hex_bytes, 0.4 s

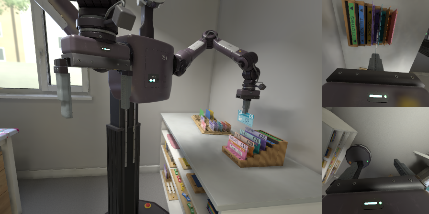R -117 64 306, 0 100 0, -64 0 -77, 110. L 486 172 871, 0 100 1, -99 0 -12, 0. Base. Camera 1198, 1 19 98, 100 -4 0

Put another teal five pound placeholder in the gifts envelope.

80580A804800800800000B1579C8058028057D0FFF800800800
